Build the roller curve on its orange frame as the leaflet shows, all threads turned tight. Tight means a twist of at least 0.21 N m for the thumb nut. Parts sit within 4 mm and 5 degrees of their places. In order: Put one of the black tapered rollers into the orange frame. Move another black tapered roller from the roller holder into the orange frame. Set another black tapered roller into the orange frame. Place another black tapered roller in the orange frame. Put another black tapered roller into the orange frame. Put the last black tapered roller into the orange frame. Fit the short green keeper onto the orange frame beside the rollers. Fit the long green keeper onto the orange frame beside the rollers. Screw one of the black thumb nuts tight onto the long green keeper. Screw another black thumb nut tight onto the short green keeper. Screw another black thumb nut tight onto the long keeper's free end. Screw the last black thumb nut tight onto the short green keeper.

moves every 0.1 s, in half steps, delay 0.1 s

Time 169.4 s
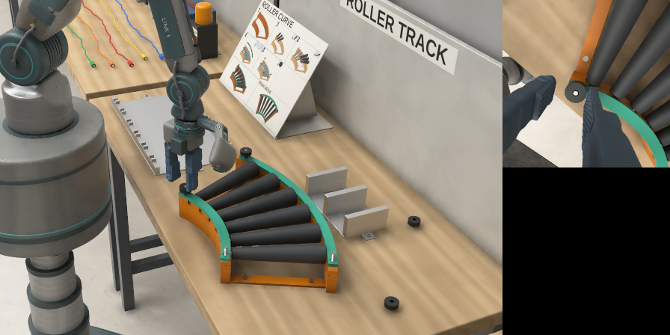C532 R473724590500600500580500440040e439572599

R498474501
hold
R499498498
hold
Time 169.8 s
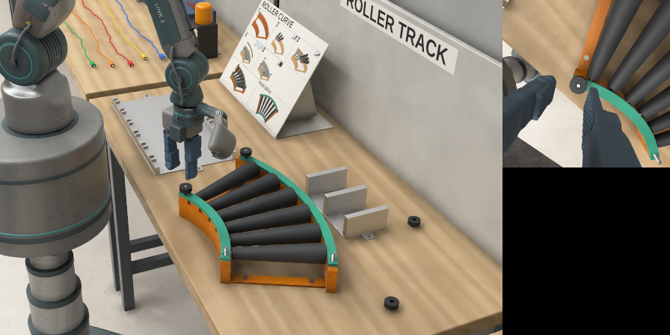C532 R473718590500600500580500440040e434568601

hold
B500499500
B499492500
B498480500
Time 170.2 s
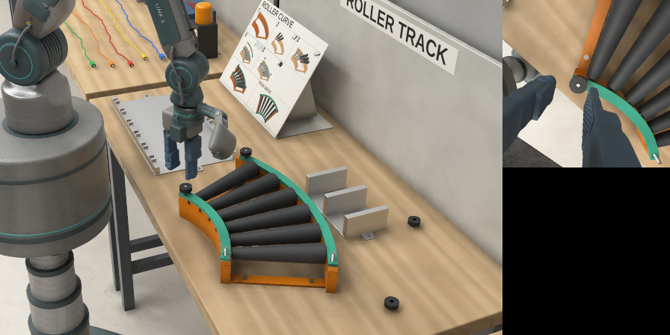C532 R473718590500600500580500440040e434568601

B497465500
B497452500
B496443500
B495439499
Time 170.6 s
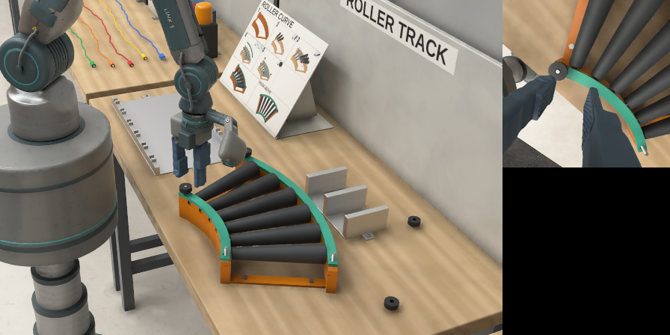C532 R480718579500600500580500440040e442568590

B495438499
B495442499
B496449500
B497460500
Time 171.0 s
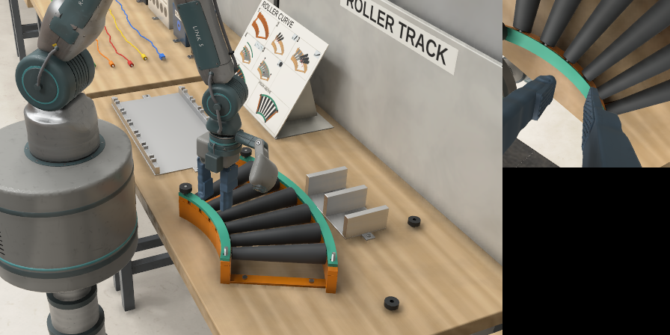C532 R496718558500600500580500440040e456568570

B498474500
B499489500
hold
hold
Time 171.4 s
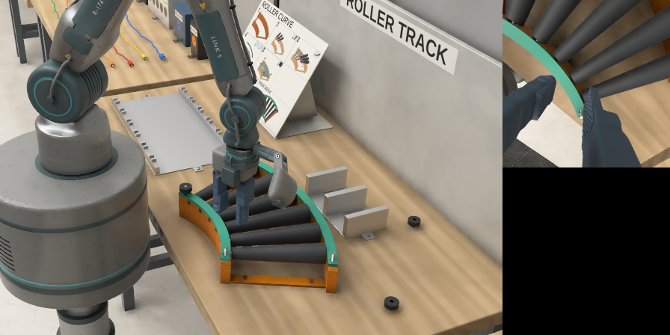C532 R502718548500600500580500440040e463568560

hold
hold
hold
hold
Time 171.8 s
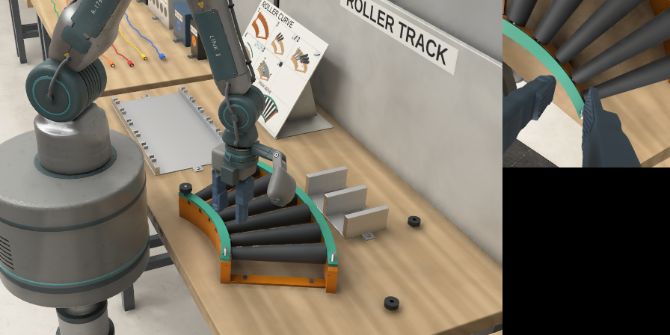C532 R502718549500600500580500440040e463568560

hold
R520498506500478500500
R543500513501454502500
R567502520502434503500
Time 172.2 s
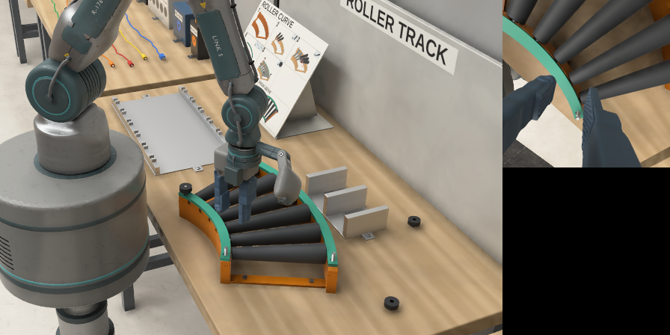C532 R505718549500600500586500449040e464569560

R579504524502422503500
R586504528504414502500
R589502529504410502500
R590502531506410501500
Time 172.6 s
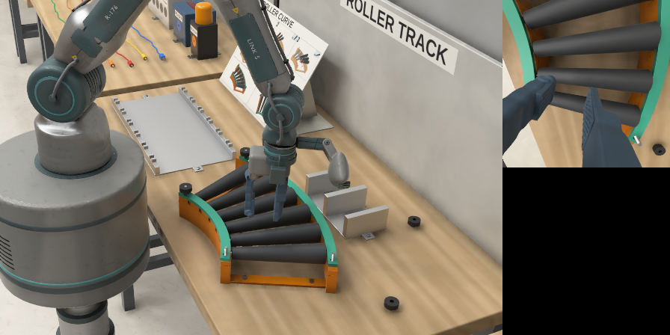C532 R522719555496600501600504504040e473574563

R591502532506410501500
R591504535506410501500
R593502539507410500500
R594502540507412500500
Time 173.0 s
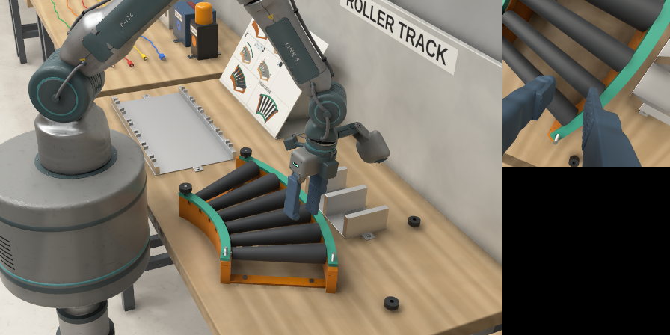C532 R542720562493600500576505564040e484583567

R593502539506412499500
R592504541506410499500
R593504543508410497500
R593504546508410497500
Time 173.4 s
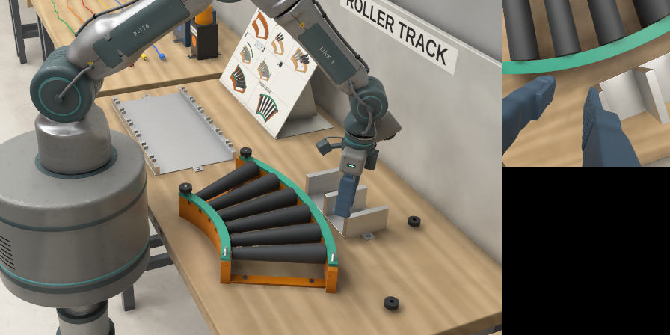C532 R562721570492600500521502598040e494594572

R594502547507410496500
R593502550506410494500
R593504550506412494500
R590506550505414492500
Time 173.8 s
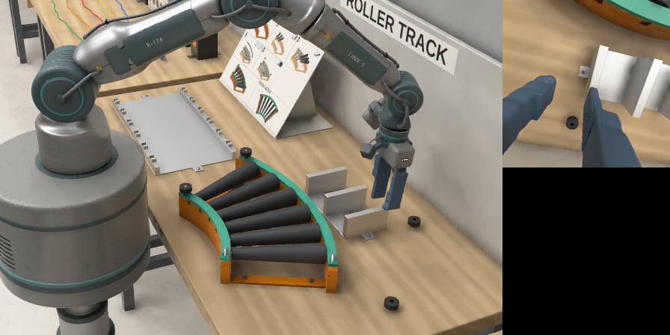C532 R582722580494600500457498590040e503608577

R583510549505418492500
R563522541502434492500
R544536529500454493500
R523552514501476494500
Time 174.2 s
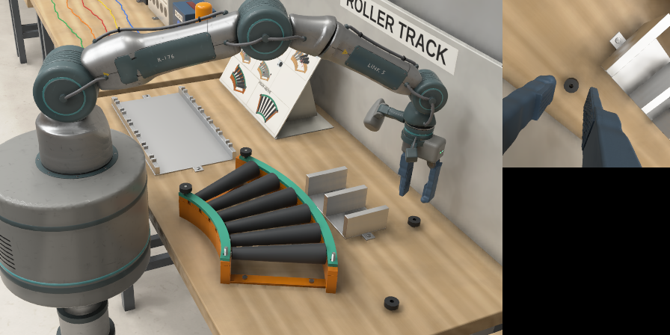C532 R598726589498600500417499556040e510625582

R508562505501490497500
R497560499
R496546500
R497522499
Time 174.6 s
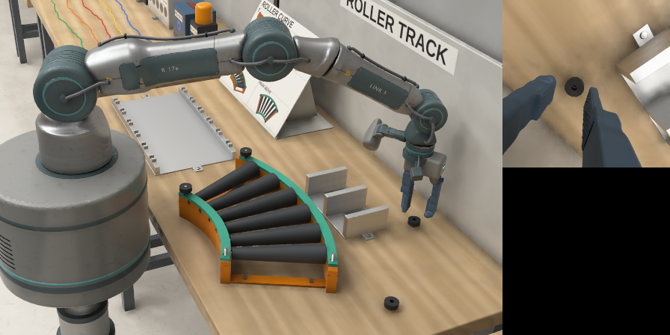C532 R601739591499600500413500550040e513637583

R497506499
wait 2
R496496500
hold
R496494500
R494494499
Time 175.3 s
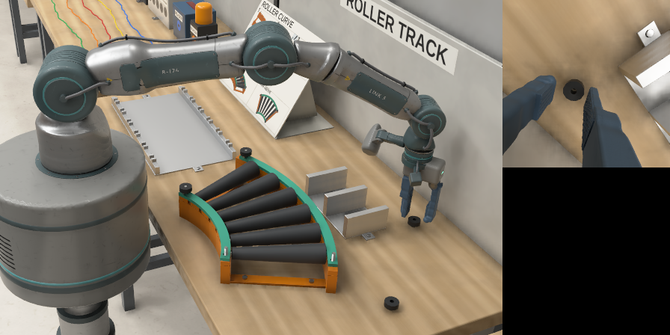C532 R601741591500600500413500550040e513639583

hold
hold
hold
R497510499
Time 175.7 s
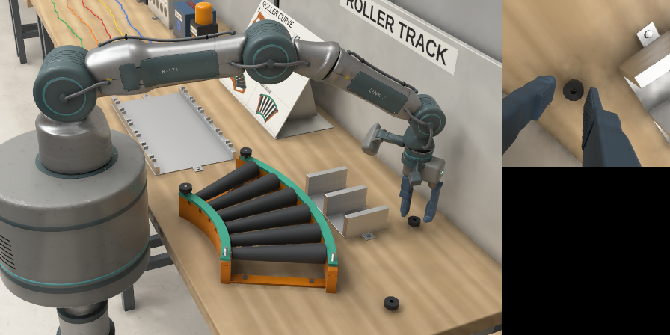C532 R601741590500600500413500550040e513639583

R497522499
R499526498
R501518497500500500460
R499510498
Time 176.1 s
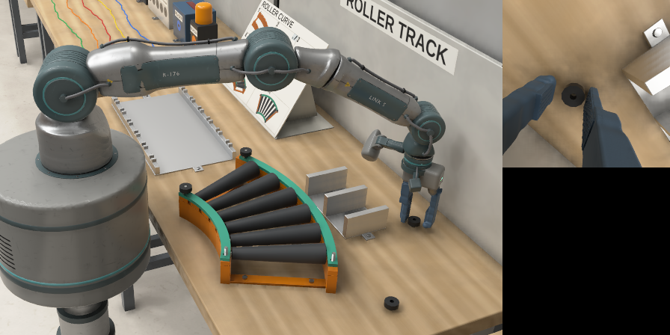C532 R601745590500600500413500550040e514643583

R497498499
R497472502
R497446499
R497420499
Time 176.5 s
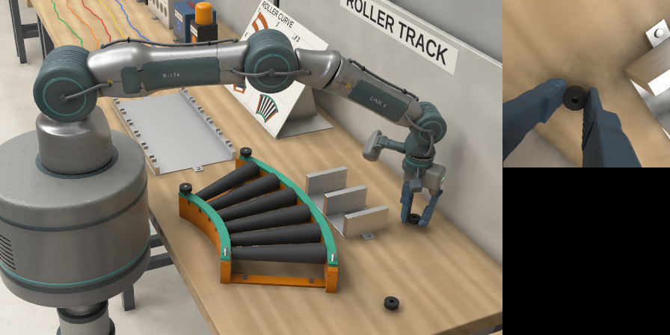C532 R601743590500600500413500550027e514643583

R492408495500498500500
R486408485500490500500
R475422468501480502500
R458446444500464504500
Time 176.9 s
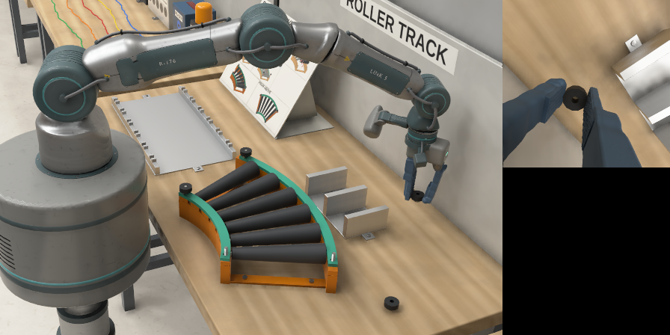C532 R600726588500600500411500546027e511630582

R440468424501450506500
R426484409501442506500
R422488405502438503500
R417490406501434502500
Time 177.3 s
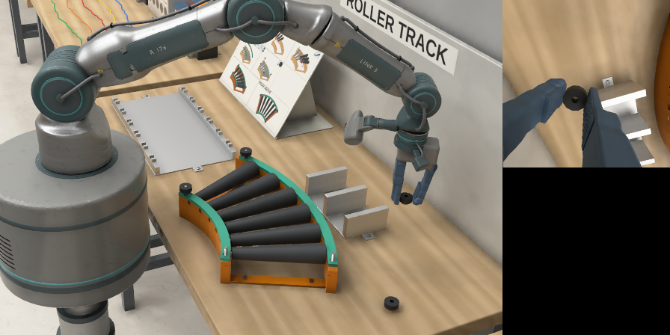C532 R588720572497600501401497511027e506614574

R416492408501434502500
R415492409501434502500
R415492409502434499500
R413490411501434497500
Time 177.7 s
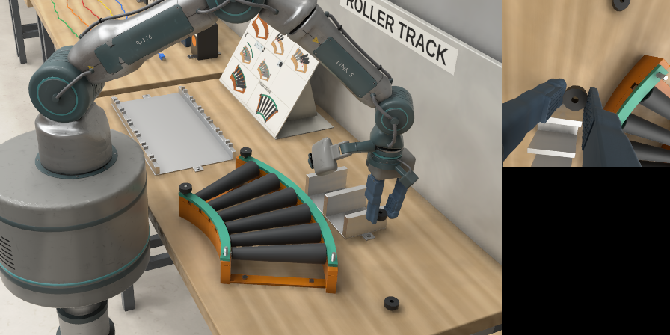C532 R571719552497600501407498463027e498600564

R412492416501436497500
R417496425499442498500
R429502436498448497500
R449506456498464497500
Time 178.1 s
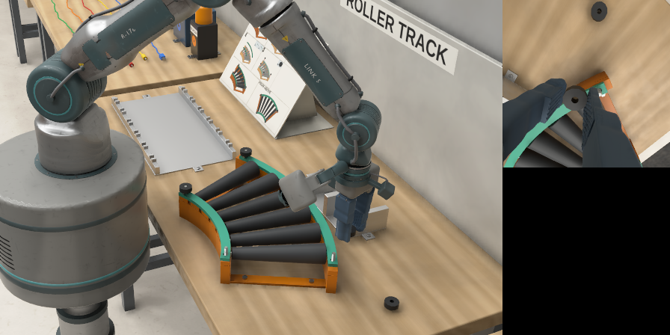C532 R554719535499600501432500427027e488590555

R468510475497478499500
R485508491498490501500
R493502497
hold
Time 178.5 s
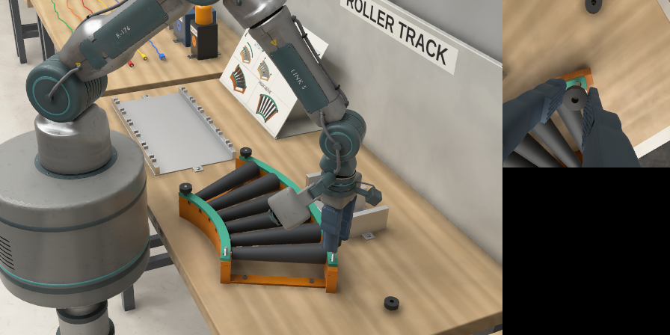C532 R548721531500600500443500418027e486588551

hold
R498508501
R500518500
R500520500
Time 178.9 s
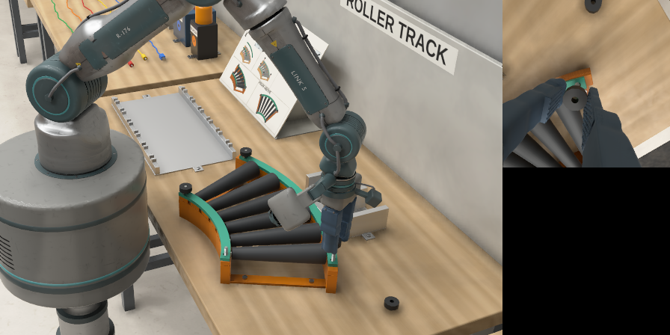C532 R548722531500600500443500418027e486589551

R498512501
R497508502
R496508500
hold
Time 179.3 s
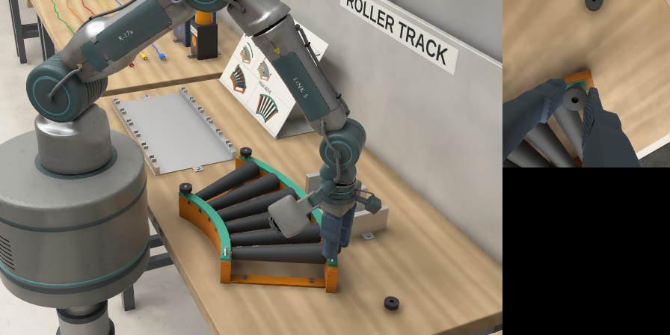C532 R549726531500600500443500418027e488591550

hold
hold
R497504499
R496508500
R496510500
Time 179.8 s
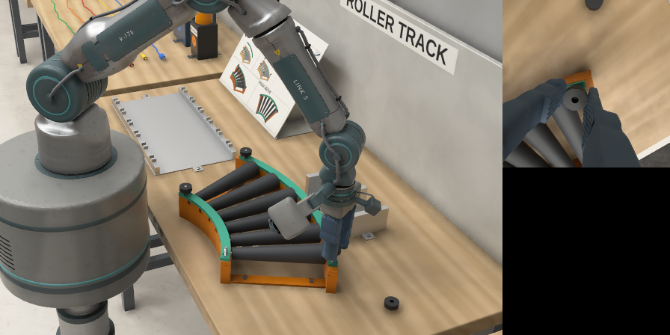C532 R549727531500600500443500418027e488592550

R497510499
hold
R494502499499506498500
R494502501499534498500
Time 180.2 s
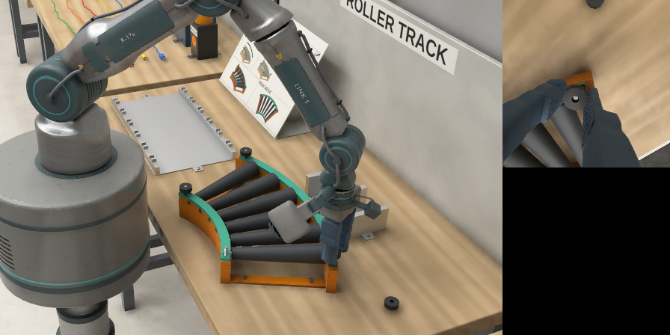C532 R549729531500600500443500418026e489593550

R490500504500568500500
R488500507500596500500
R489500509500612500500
R491500513500616500500
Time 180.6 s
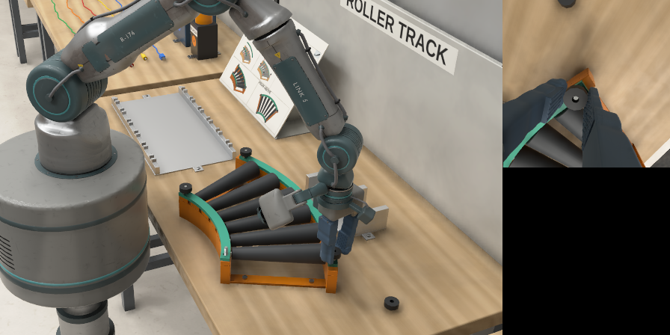C532 R548729532500600500414500449026e489592551

R494500513500618500500
R497500511502618499500
R500500512502618499500
R502500511500618500500
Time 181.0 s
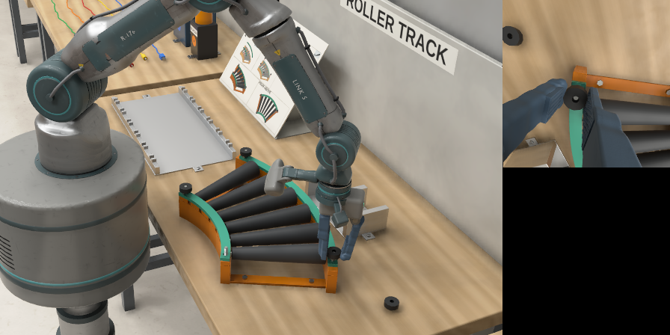C532 R547729535500600500405500530026e489592552

R504500510500618500500
R506500506501618497500
R507500503499618498500
R507500500500618500500
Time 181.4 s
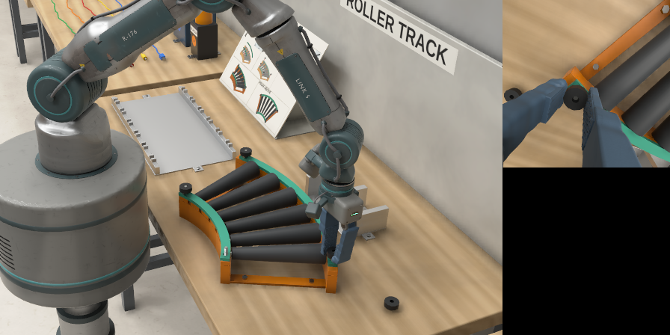C532 R549729537500600500459500591026e490592553

R509500499499618498500
R507500496499618498500
R507500493500618500500
R505500490500618500500
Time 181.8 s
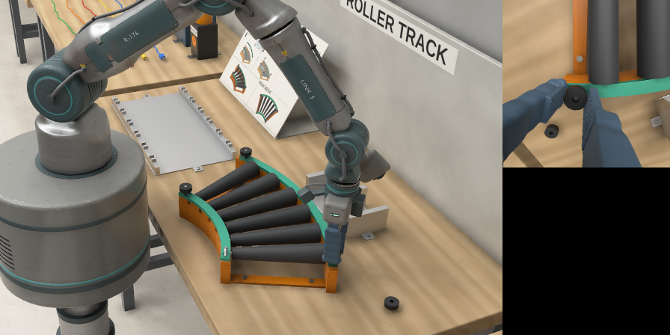C532 R552729537500600500540500591026e491593553

R503500489499618498500
R501500487498618501500
R499498487498618501500
R496498486498618501500
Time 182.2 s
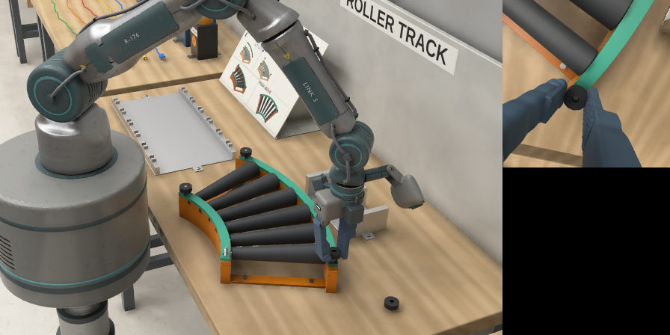C532 R554729535500600501595500530026e491595552

R493498485498616501500
R490498488498616501500
R488498489498616501500
R486498490498618501500
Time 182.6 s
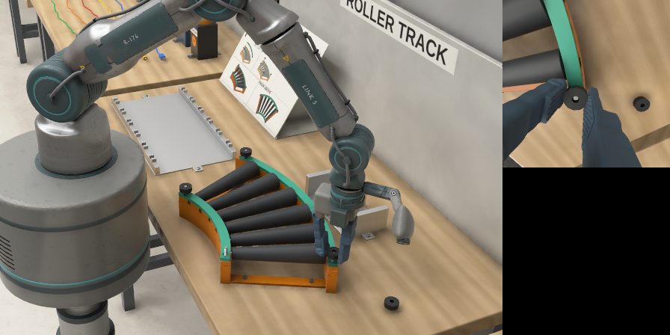C532 R553729532501600500586500449026e491595551

R485498491498616501500
R484498493501604502500
R486498497501586502514
R489498497499552503500
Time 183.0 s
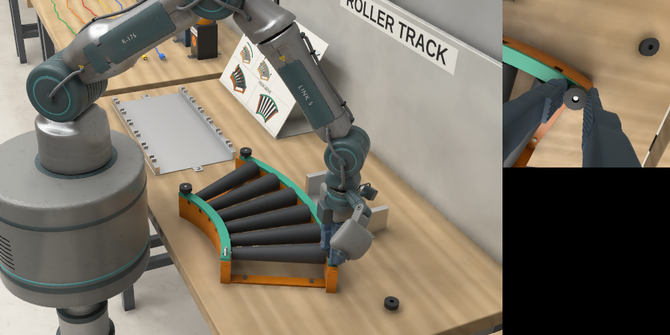C532 R551729530501600500521500402026e490594550

R493498500501520502500
hold
R498496501
hold
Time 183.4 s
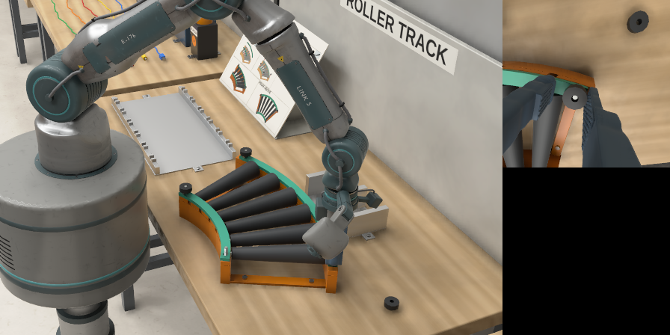C532 R550729530500600500498500400040e490594550

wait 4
R498498501
hold
hold
R501496494500480500500
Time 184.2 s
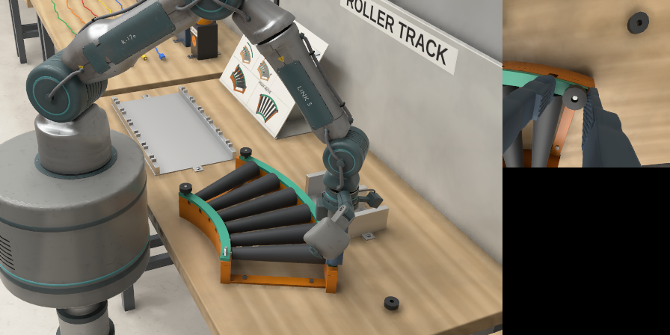C532 R550729530500600500498500400040e490594550

R505496492499456498500
R510496496499424498500
R512496504500398500500
R514496510500384500500
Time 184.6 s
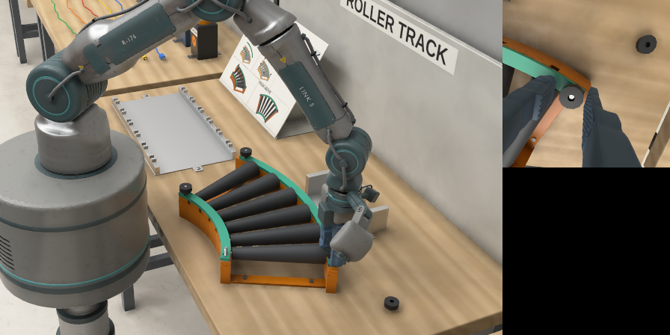C532 R552729529500600500537500407040e490595549

R511498514500380500500
R508496516499380498500
R503496517501380497500
R499496517502380499500
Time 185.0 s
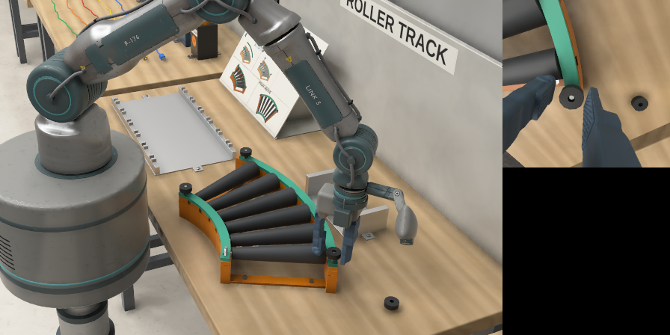C532 R555729532500600499595500468040e492596551

R496496519500380500500
R493496519500380500500
R490496518502380499500
R485498514502382499500
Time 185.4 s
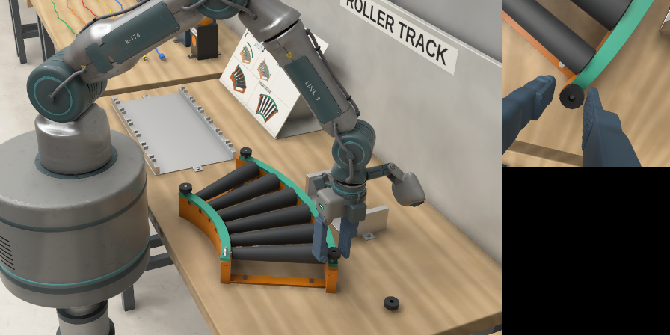C532 R554729536500600499585500552040e492595553

R481498512500382500500
R478498507500380500500
R479496504501380502500
R478496499501380502500
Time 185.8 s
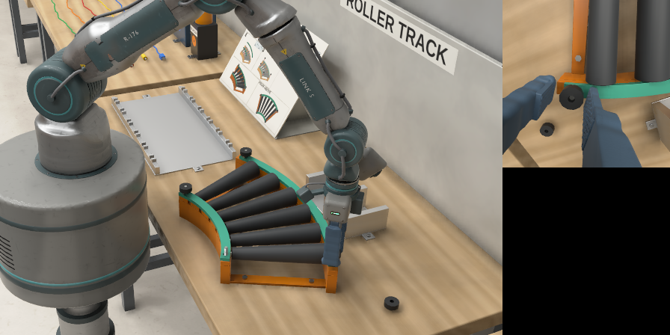C532 R551729538501600499515500599040e491593554

R479496497501380502500
R480498491500380500500
R483498487500382500500
R484498486500382500500
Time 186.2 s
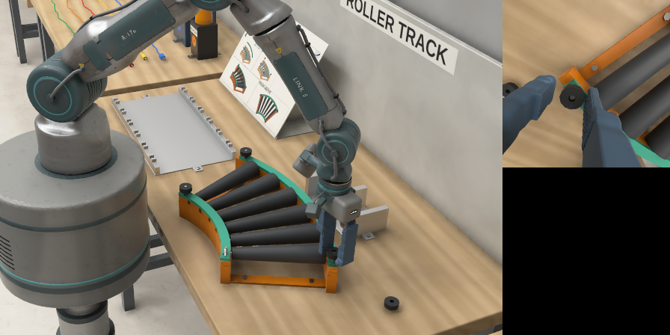C532 R548729537501600500434501575040e489591554

R488496484500380500500
R494496483500380500500
R497496481500380500500
R502498480498380501500
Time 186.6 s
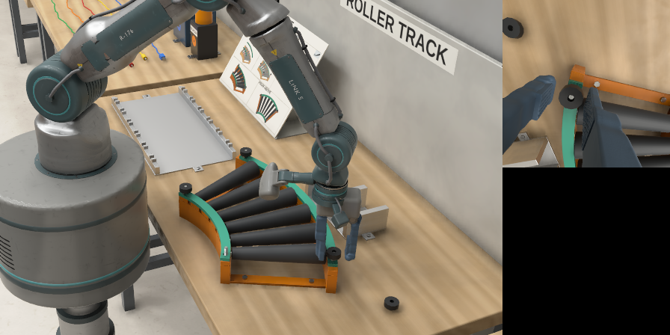C532 R546729533501600501400501499040e488591552

R504498483498386501500
R507498493500416500500
R507498500500452500460
R504498502499480498500
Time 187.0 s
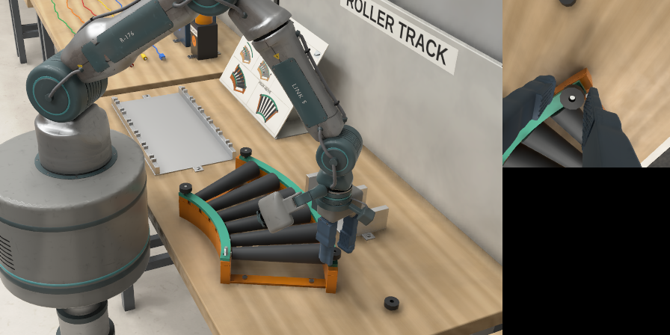C532 R548729531500600501424500435040e489592550

hold
hold
R496498500500500500500
hold
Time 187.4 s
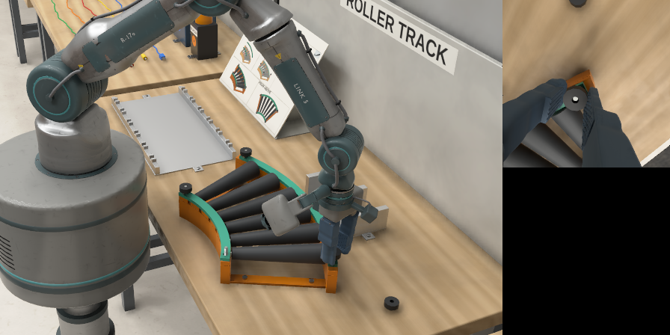C532 R548729531500600500428500431026e489593550

hold
R492498503500538500500
R490498506500576500500
R490498511500604500500
R491498513500616500500
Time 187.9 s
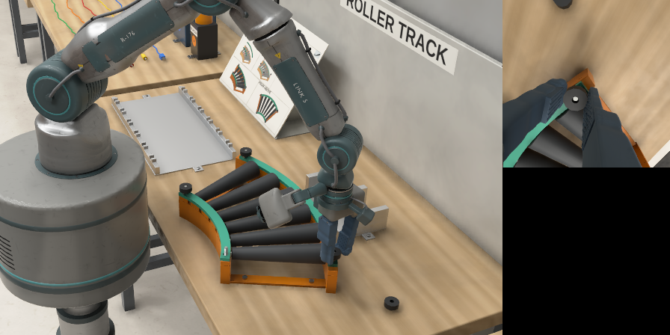C532 R548729532500600500413500451026e489592551

R495498515500622500500
R500498514502620499500
R501498513502620499500
R505498511501622497500
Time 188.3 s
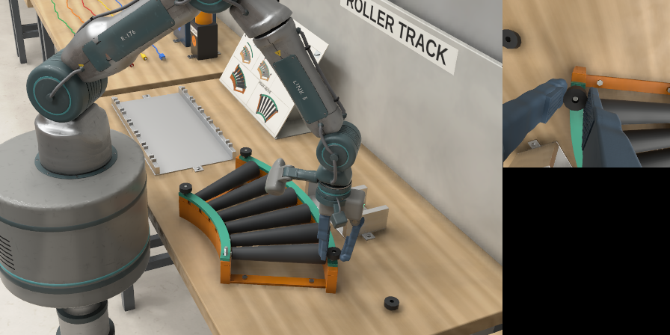C532 R547729535500600500406500533026e489592552

R506498510501622497500
R509498506499620498500
R510498505499620498500
R513498501499622498500
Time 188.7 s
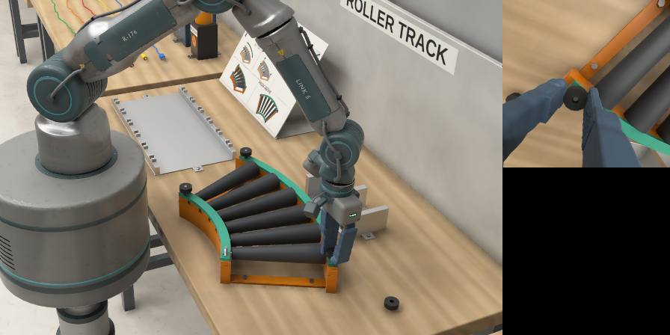C532 R549729537499600500465500594026e490592553

R511498498499622498500
R510498494499622498500
R509498492497622499500
R507498489497620499500
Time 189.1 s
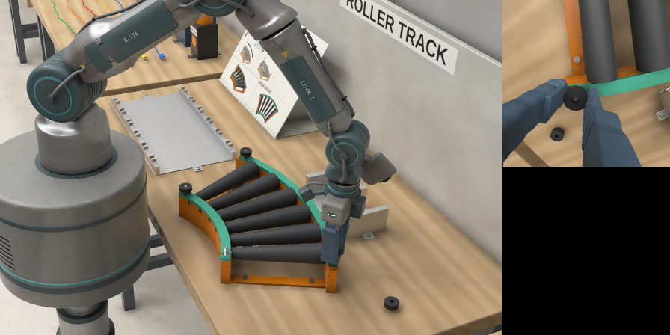C532 R552729537500600501550499586026e491594553

R504498488498620501500
R502498485498620501500
R499498484498622501500
R495498484498622501500
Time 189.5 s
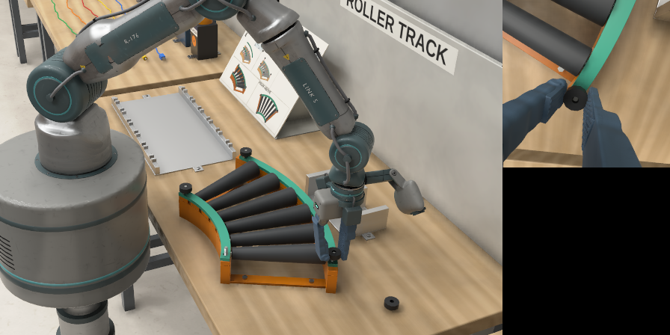C532 R554729534501600501599499516026e491595552

R492498484498620501500
R489498486499620503500
R485498488499620503500
R485498491499620503500
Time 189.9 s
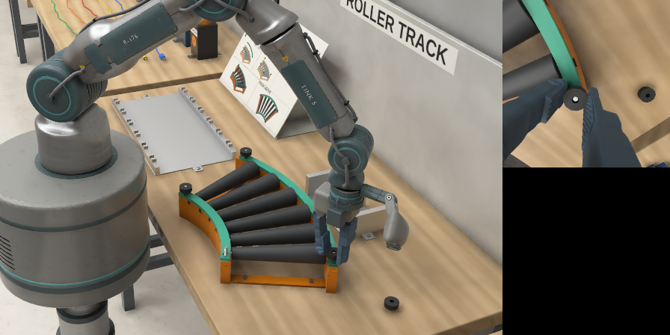C532 R553729531501600500575499434026e491595550

R484498493501610502500
R485498495501592502514
R489498497501554502500
R493498500501520502500
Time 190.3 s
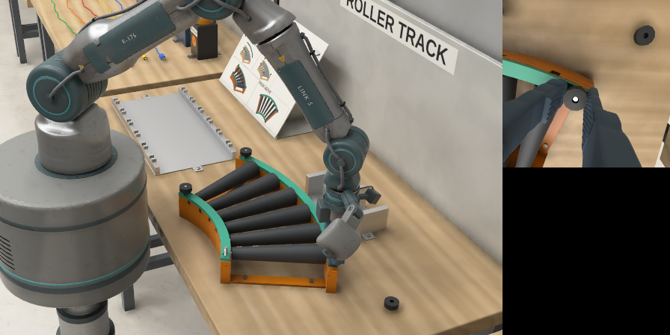C532 R551729530501600500507500400026e490594550

hold
hold
hold
hold
